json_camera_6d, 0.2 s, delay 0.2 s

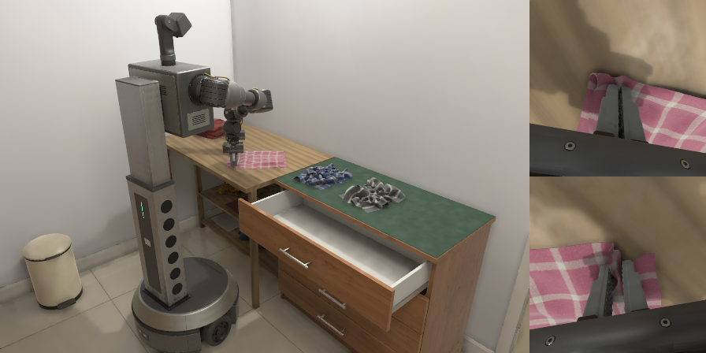R -168 -69 2278, 2 91 42, -100 3 -2, 12. L -168 -153 2451, 2 91 42, 100 -3 1, 2. Base. Camera 1670, -2 -91 -41
{"right": {"position": [-0.168, -0.069, 2.278], "rotation": [0.026, 0.416, -0.909, -1.000, 0.027, -0.016], "gripper": 0.012}, "left": {"position": [-0.168, -0.153, 2.451], "rotation": [-0.019, -0.417, 0.909, 1.000, -0.026, 0.009], "gripper": 0.002}, "base": [0.000, 0.000, 0.000]}

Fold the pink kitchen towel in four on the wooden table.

{"right": {"position": [-0.161, -0.066, 2.279], "rotation": [0.026, 0.416, -0.909, -0.999, 0.028, -0.015], "gripper": 0.003}, "left": {"position": [-0.168, -0.153, 2.451], "rotation": [-0.019, -0.416, 0.909, 1.000, -0.025, 0.009], "gripper": 0.003}, "base": [0.000, 0.000, 0.000]}
